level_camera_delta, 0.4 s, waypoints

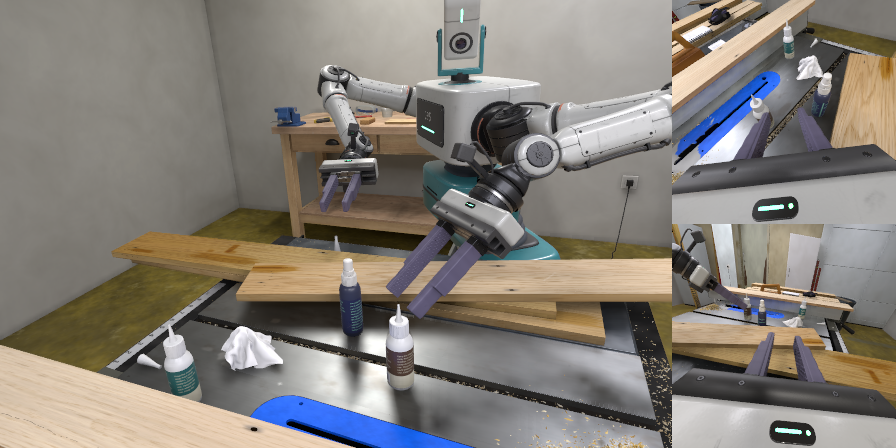R -25 297 856, -24 21 -95, -97 4 26, 36. L 75 328 532, -72 64 -28, -35 1 93, 52. Camera 424, -3 37 93, 100 8 0

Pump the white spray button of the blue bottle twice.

R502431438482501508500 L476498548501530500500
